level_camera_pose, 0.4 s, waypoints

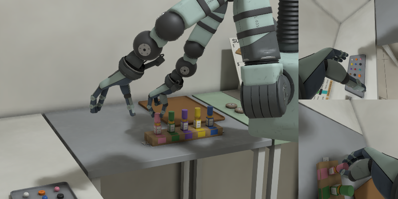R 31 542 1633, 0 100 0, -90 0 44, 13, tips 13 26 104, 20 52 105, 6 52 105, -8 36 47. L -87 391 1209, 0 100 0, 92 0 -38, 81, tips 13 10 103, 18 -89 104, 3 -89 105, -11 -90 102. Base. Camera 1444, 0 29 96, 100 0 0
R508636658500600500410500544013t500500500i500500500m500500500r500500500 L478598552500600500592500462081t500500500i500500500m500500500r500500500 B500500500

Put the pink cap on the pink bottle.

R508636658500600500411500546015t500499500i500501500m500501500r500499500
